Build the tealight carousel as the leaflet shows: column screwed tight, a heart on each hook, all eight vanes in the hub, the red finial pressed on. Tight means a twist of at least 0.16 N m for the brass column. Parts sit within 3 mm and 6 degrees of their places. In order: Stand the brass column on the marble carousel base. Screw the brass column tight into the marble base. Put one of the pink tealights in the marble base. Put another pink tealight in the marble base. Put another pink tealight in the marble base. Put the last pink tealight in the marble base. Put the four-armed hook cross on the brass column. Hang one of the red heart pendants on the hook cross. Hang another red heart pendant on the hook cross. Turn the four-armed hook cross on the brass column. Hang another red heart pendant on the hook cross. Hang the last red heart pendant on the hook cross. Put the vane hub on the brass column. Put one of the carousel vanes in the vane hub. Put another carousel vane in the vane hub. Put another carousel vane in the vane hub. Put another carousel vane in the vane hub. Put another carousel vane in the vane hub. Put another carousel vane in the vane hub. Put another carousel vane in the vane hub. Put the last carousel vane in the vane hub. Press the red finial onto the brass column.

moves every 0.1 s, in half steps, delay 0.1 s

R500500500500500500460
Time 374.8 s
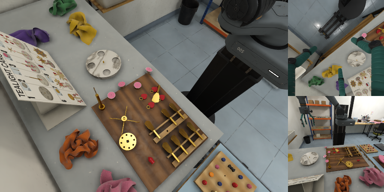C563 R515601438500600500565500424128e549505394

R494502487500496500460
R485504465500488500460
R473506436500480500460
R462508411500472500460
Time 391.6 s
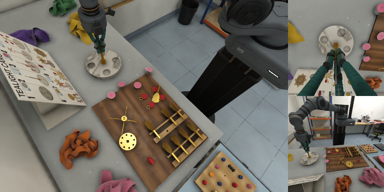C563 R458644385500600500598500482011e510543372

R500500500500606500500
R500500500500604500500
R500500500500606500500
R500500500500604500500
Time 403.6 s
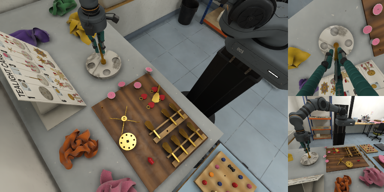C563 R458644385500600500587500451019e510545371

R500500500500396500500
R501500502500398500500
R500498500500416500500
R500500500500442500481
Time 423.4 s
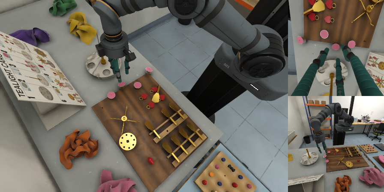C563 R484650353507599489498489401052e531552346

R501544502e501542502
R500544500e500544500
R500540500e500542500
R500530500e503534500
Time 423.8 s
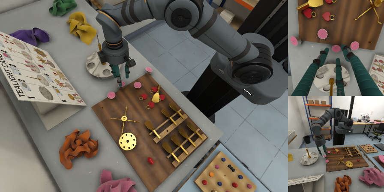C563 R484659353507599489498489401052e531561346

R500518500e504520499
Re500508500
hold
hold
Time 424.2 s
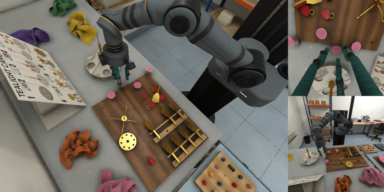C563 R484662353507599489498489401052e532565346

hold
hold
R502514496503500500500
R503528492506500500500
R503530492
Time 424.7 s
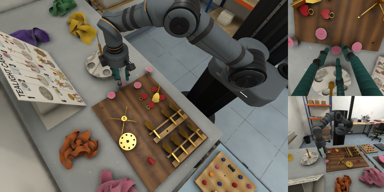C563 R484665352507599491498491400052e532567344

R502524496
R500514500
hold
hold
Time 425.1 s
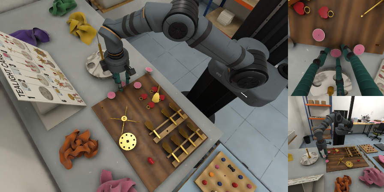C563 R485669352507599491498491400052e531569344

R500500500500500500476
hold
hold
hold
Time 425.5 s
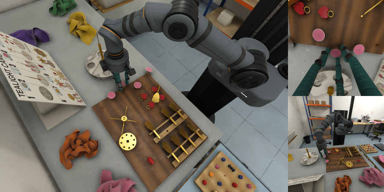C563 R485669352507599491498491400041e531569344

hold
hold
hold
hold
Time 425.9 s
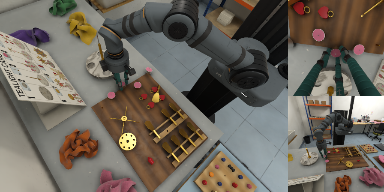C563 R485669352507599491498491400037e531569344

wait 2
R494484505501496502500
R483470515502490506500
R462464533505480514500
R442464549507470520500
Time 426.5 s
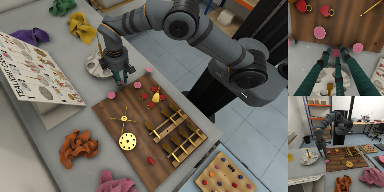C563 R482664354504600493504493400037e532566345

R433466557510464520500
R434472555512466519500
R446490542509472516500
R461508531506480513500
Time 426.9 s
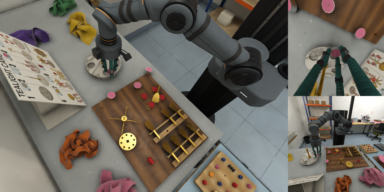C563 R469658365492600499527501404037e529565349

R478520517504490507500
R492524507
R499516498
R502506499
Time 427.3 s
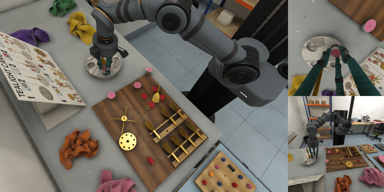C563 R464662369486599501536506407037e527569351

hold
hold
hold
R500502500505500503500
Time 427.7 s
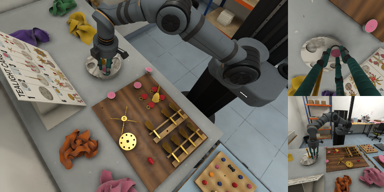C563 R464662369486599501536506407037e527569351

R500506500510500505500e514508480
R502508499512500505500
R502510499512500505500
R500512500
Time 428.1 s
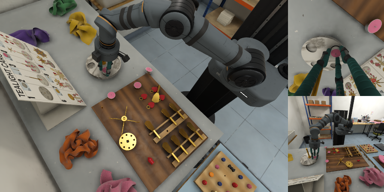C563 R464664369482598508535513407037e530570348

R501516502503500500500
R498512501
R498510501500500500510
hold
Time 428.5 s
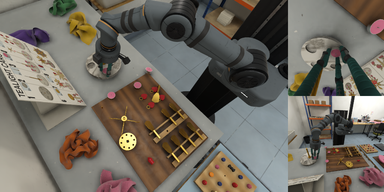C563 R464665369482598509535515408037e530571346

hold
hold
R500508500
hold
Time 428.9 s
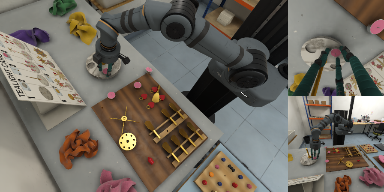C563 R464665369482598509535515408046e530571346

hold
R498486501
R500466497502498499504
R505458482502492496500
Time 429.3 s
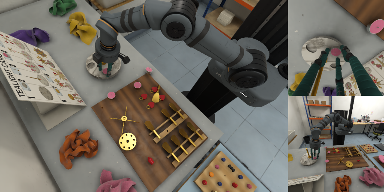C563 R464663369482598509535515408047e531570346

R511466461502484493500
R517478429499470487500
R525488404497458481500
R528494396496454480500
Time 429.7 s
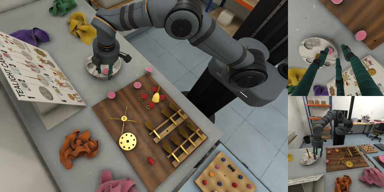C563 R468656354489599506556511418052e531564339

R527500404495458483500
R521508421494466487500
R515514441494474490500
R508522469496486495500
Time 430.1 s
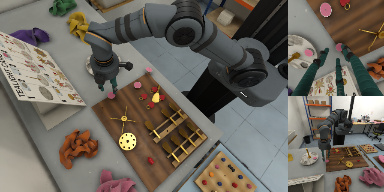C563 R472657338498600501575503434052e530563333

R504526489499494498500
R502516496
hold
R500500500
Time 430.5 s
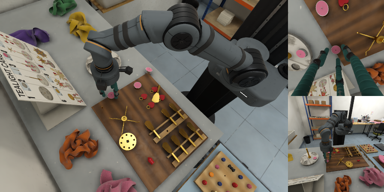C563 R473661335500600501579501438052e529565331

hold
hold
hold
R500516500
R500530500
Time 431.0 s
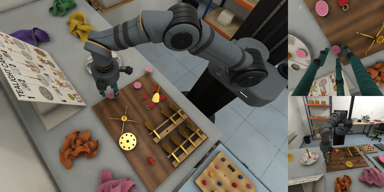C563 R473661335499600500578501438052e529565331

R500532500
R501526502e499520498
R501514502
R500504500500500500500
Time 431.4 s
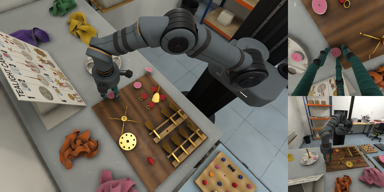C563 R473668335500600500578500438052e528569331

hold
hold
R500500500500500500476
hold
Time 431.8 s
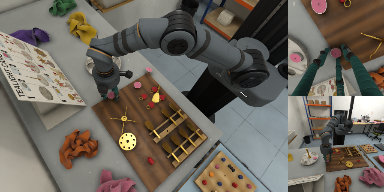C563 R473668335500600500578500438052e528570331

hold
hold
hold
hold
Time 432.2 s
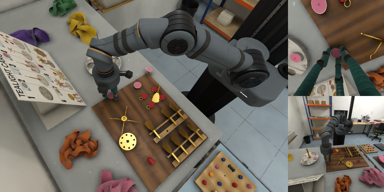C563 R473668335500600500578500438037e528570331

hold
hold
hold
hold
R499486508500502500500
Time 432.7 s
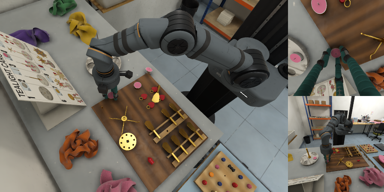C563 R473668335500600500578500438036e528570331

R500472521500504500500
R502472551500510500500
R501478579500516500500
R501478601500520500500
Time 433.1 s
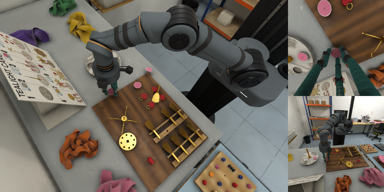C563 R473664340499600501576501435036e529567334

R501476611500522500500
R503476612501524502500
R501478613503522500500
R502486608503522500500
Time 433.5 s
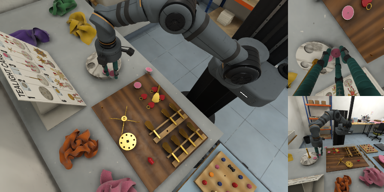C563 R474659364499600501564501423036e528564348

R499496602501520502500
R502510581501516502500
R502520560501512502500e496522535
R499526533e493526519
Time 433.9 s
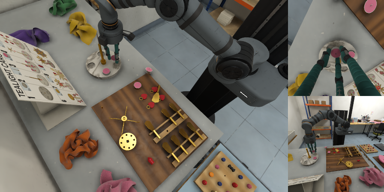C563 R474658386499600502552502414036e527565362

R498524513
R500516503
R503508500500502500500
hold
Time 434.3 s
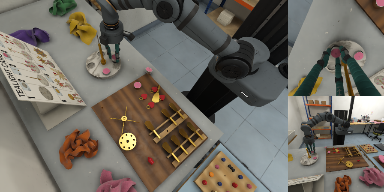C563 R474663391499600502550503413036e526569364

hold
hold
R499506498
R499514498
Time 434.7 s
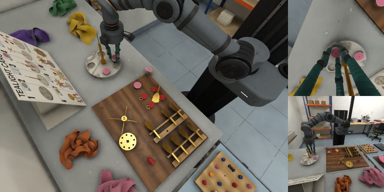C563 R474663391499600502549502413036e526569364

R497518500
R500514500
R500508500
R500502500500500500511
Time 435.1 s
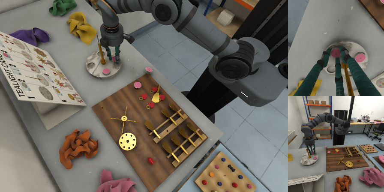C563 R474666390499600502549502413036e525571365

hold
hold
hold
hold
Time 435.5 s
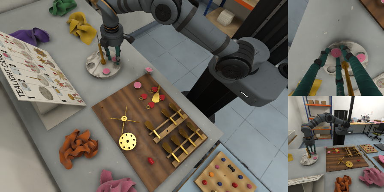C563 R474666390499600502549502413048e525571365

hold
R500480500
R504460499500502500505
R520460496498512501500
R539470490497524503500
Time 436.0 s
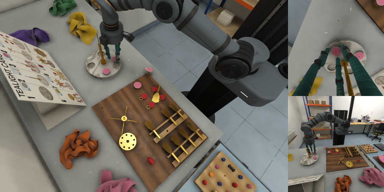C563 R474662390499600502548502413048e526568364

R568480480496542501500
R595486475492560499500
R611492472490570501500
R615498471489572499500
